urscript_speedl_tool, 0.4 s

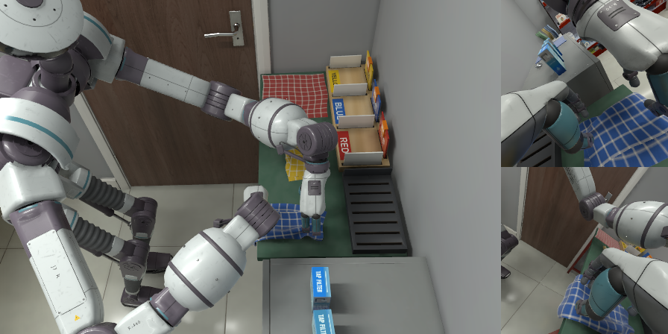R -67 1055 651, 0 100 5, 4 -5 100, 36, tips 21 30 153, 30 86 155, 6 86 155. L 86 1057 642, 1 100 5, 4 -5 100, 36, tips 22 -30 153, 30 -86 155, 6 -86 155. Base. Camera 1125, -6 78 62, 100 8 0

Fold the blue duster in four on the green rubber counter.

speedl(in_tool([-0.035, 0.029, 0.040, 0.09, 0.01, 0.00]), a=5) # right
rq_move(177) # right
set_thumb([0.000, 0.000, 0.000]) # right
set_index([0.000, 0.000, 0.000]) # right
set_middle([0.000, 0.000, 0.000]) # right
speedl(in_tool([0.013, 0.030, 0.043, 0.08, -0.01, 0.00]), a=5) # left
rq_move(177) # left
set_thumb([0.000, 0.000, 0.000]) # left
set_index([0.000, 0.000, 0.000]) # left
set_middle([0.000, 0.000, 0.000]) # left
set_base([0.000, 0.000, 0.000])
